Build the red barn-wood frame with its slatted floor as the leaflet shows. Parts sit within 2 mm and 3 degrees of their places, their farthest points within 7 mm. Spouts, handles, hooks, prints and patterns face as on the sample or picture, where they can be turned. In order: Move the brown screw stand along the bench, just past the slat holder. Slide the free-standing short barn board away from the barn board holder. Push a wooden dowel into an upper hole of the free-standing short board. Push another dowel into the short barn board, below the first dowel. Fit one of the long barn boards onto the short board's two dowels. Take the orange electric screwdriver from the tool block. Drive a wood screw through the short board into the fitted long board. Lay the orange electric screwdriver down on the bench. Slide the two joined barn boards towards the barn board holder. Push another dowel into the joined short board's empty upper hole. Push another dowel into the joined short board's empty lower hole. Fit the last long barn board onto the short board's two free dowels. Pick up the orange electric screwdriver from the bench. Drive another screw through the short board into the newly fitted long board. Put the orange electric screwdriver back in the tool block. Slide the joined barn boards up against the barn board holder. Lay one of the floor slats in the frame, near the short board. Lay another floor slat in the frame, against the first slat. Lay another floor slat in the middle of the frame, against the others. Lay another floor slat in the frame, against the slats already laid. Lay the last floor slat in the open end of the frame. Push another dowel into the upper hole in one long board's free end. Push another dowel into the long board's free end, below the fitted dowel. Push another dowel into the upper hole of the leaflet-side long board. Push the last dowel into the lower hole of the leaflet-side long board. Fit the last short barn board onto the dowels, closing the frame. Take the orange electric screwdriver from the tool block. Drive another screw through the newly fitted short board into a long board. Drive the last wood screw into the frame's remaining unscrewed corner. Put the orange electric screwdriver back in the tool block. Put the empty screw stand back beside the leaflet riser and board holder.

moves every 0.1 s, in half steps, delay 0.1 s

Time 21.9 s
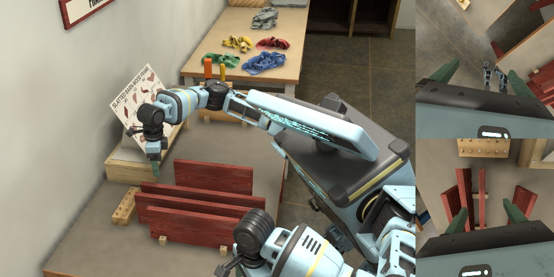C533 R448724548500600500503500600079e502680602 L520716409500600500464500593110e587680373

R478528514500536502500
R480526513500536502500
R480524515500536500500
R478526516500536500500
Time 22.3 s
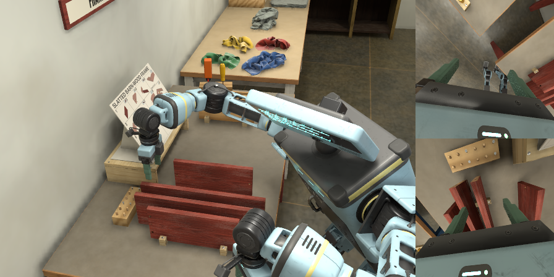C533 R444730551500600500530500595079e501683602 L520716409500600500464500593110e587680373

R478528514500536500500
R478526514500536500500
R478526514500536502500e497502494
R480526513500536502500
